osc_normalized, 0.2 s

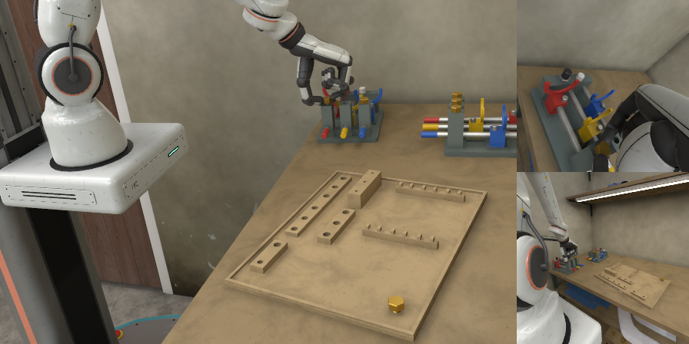R 461 402 94, 2 -1 -100, 79 62 1, 6, tips 24 46 154, 25 83 156, 9 64 89, -14 61 80, -31 59 72. Base. Camera 798 -847 541, -36 83 -42, 93 34 -13

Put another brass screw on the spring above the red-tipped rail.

[0.000, -0.001, -0.003, 0.000, 0.001, -0.049, 1.00, 0.000, 0.000, 0.000, 0.000, -0.008, -0.005, 0.000, 0.000, 0.000, 0.000, 0.000, 0.000, 0.000, 0.000, 0.000, 0.000, 0.000, 0.000]
